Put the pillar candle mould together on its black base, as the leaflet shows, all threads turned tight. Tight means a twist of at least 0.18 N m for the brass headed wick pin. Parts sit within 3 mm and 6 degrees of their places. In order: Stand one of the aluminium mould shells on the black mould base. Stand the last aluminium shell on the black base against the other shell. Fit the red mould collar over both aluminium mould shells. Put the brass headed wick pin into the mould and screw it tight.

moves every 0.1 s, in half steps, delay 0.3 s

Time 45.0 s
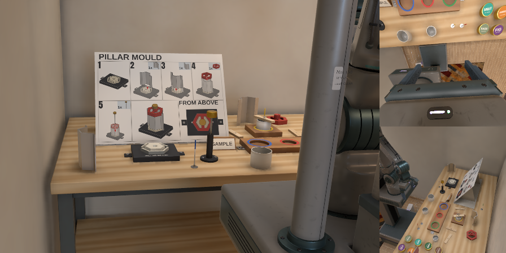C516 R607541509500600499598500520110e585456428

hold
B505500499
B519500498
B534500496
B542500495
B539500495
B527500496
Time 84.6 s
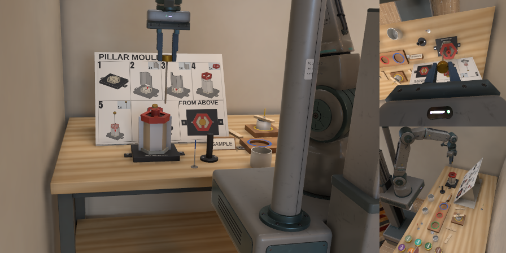C516 R488537531500600500401500486027e555460478

hold
hold
hold
R499508502498496499500
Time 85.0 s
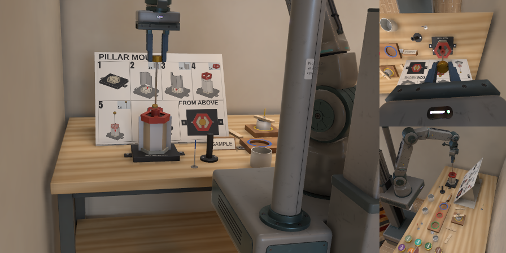C516 R481538532500600500404500473027e550462481

R499518502497492498500
R499522502497490498500
R502524501500490500500
R502532501500488500500
R500544500500486500500
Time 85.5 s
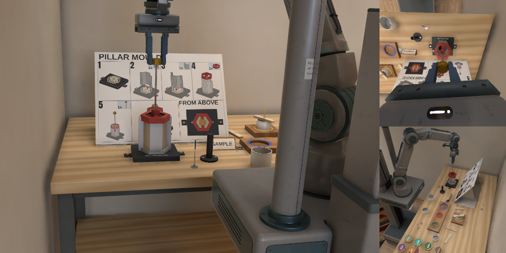C516 R480541532501600499405501470027e549462482

R500554500500484500500
R501560498500484500500
R501560498500484500500
R500560500500484500500
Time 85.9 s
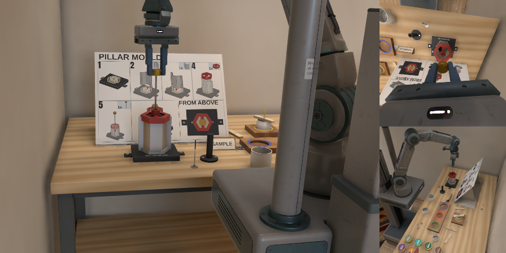C516 R480549533501600499408501460027e548463484

R502556501500484500500
R503550499502486501500
R501536498500490500500
R501522498500492500500
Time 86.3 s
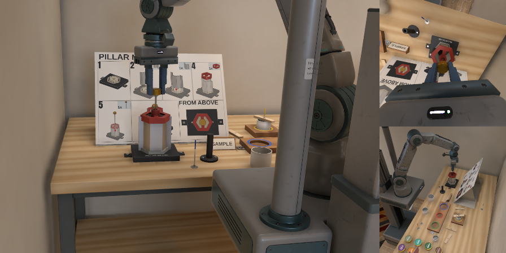C516 R481562533502600499414501449027e545466488

R500516500500494500500
R500514500500494500500
R500508500
hold
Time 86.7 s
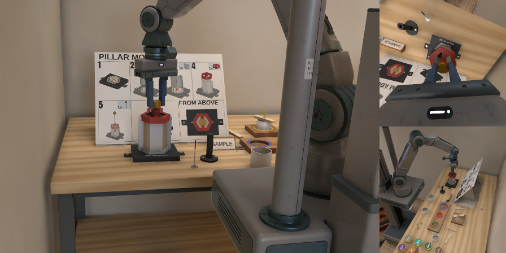C516 R481570532502600499418501443027e543467490

hold
R501504503500546500500
R501504503500590500500
R502504504501608498500
R502504504501610498500
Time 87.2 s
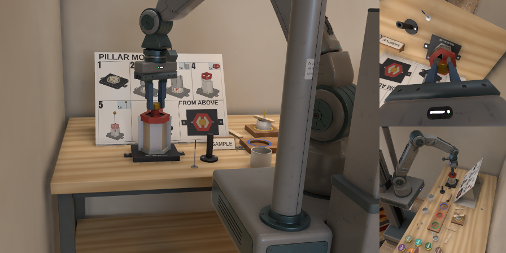C516 R481571532502600499419501441027e543468491

R502504504501612498500e480500479
R504504505502612497500
R505504503502612497500
R505504503500610496500
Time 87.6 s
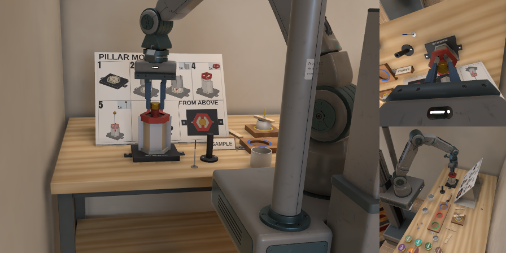C516 R480571532501600499400501509027e540468488

R505504503500610496500
R508504502500612496500
R508504502499612497500
R508504502499612497500e479506480
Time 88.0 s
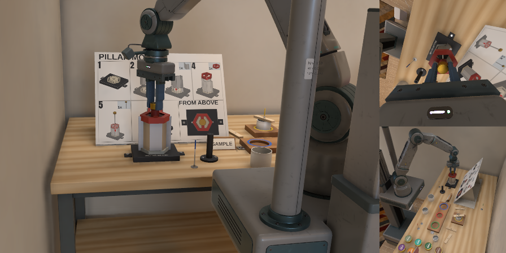C516 R480571532500600499439501579027e537467484

R509504501499612497500
R507504500499610497500
R507504500499610497500
R507504500499612497500
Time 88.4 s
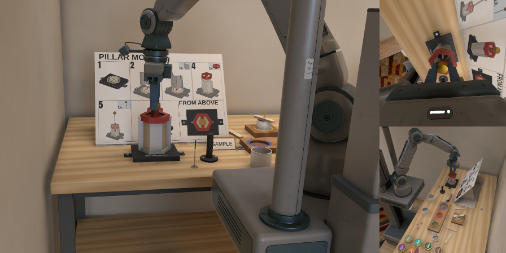C516 R480571532500600500516500599027e534468480

R507504500498612496500
R507504500498610496500e474510477
R505504499499610497500
R505504499500612496500
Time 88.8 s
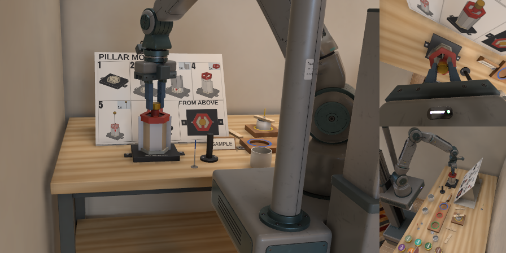C516 R480571533500600500577500564027e531469476

R505504499500612496500
R505504499500610496500
R504504498499610497500
R503504499499612497500e467518473
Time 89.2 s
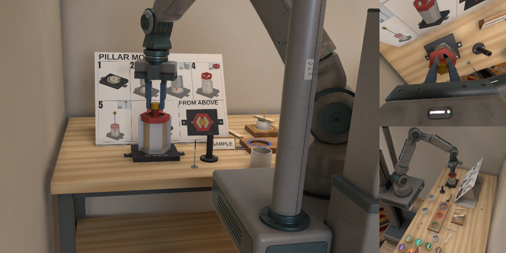C516 R480571533500600499597500477027e526470471

R503504499499612497500
R503504499500610496500
R502504501499610497500
R502504501501602498510
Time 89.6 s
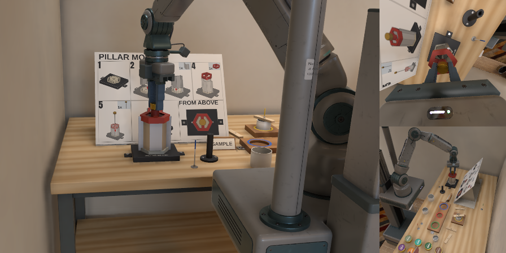C516 R481571532500600499550499413027e522473466

R502504501501554498509
R500502500498496499500
R500500500498442499500
R502500501499408502500e521484520
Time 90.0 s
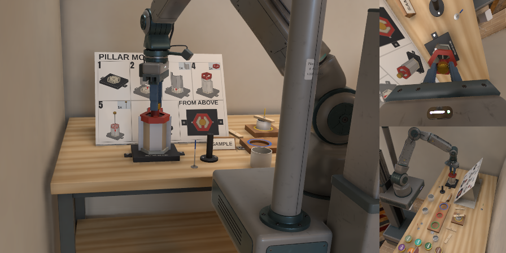C516 R481571532501600499474500404037e516476461

R500498500499392502500
R500498500499390502500
R500500500497390501500
R500500500497388501500
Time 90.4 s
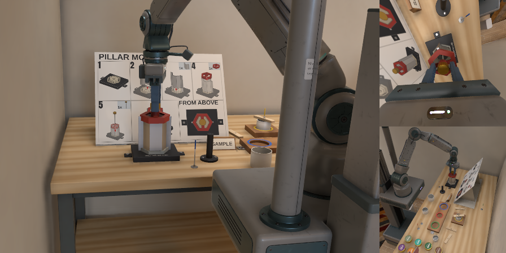C516 R481571533502600499506499400036e518475463

R500500500499388502500
R500498500499390502500e520490517
R501498498499390502500
R498500499499390502500
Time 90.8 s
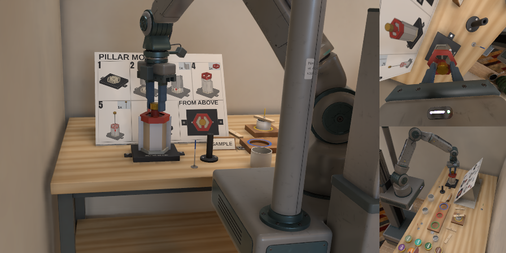C516 R481571533502600499578498438036e523472469

R502500501500390500500
R502500501498390499500
R500500500497390501500
R500500500499388502500e514496516
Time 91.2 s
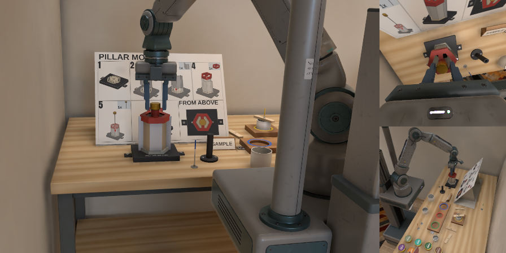C516 R481571532501600499600499505036e528469474

R500500500499388502500
R499500497499390502500
R502500501499390502500
R502498501500390500500
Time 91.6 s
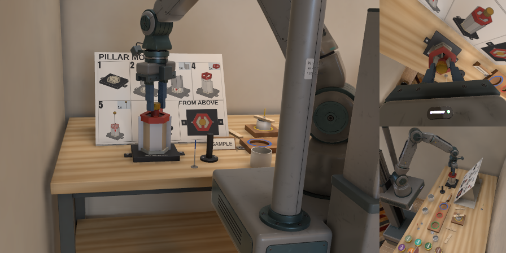C516 R481571533501600499555500584036e532468478

R500498500500390500500
R500500500497390501500
R500500500497388501500e511500513
R500500500499388502500
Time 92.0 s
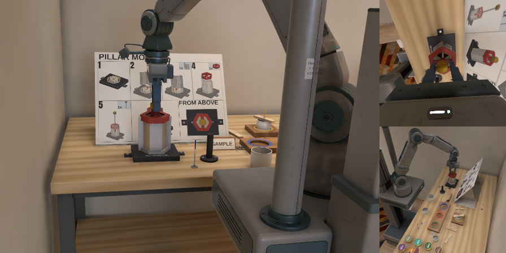C516 R481571533501600499485501599036e536468482

R501500498499390502500
R502500501499390502500
R500500500499390502500
R498500499499394502492
